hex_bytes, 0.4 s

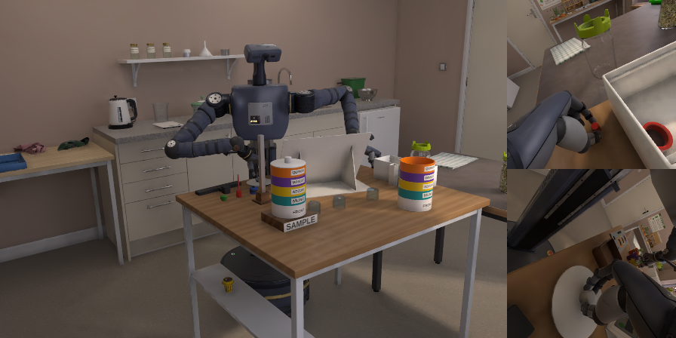R 6 625 2102, 25 95 -19, 61 0 79, 18, tips 15 28 124, 24 60 125, 6 61 125, -10 43 56, -22 42 51. L 625 634 2224, 16 95 -26, -85 0 -53, 4, tips 15 -33 124, 16 -60 125, 6 -43 73, -10 -40 65, -21 -39 59. Base. Camera 654, -1 26 96, 100 4 0

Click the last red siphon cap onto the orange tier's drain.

7F47F97C4800800800F698008008008008008008008008008008008008008008008147FF7C5800800800FFF8037B67ED8048377EC8017FE7E18018017E180C7F37D9800800800
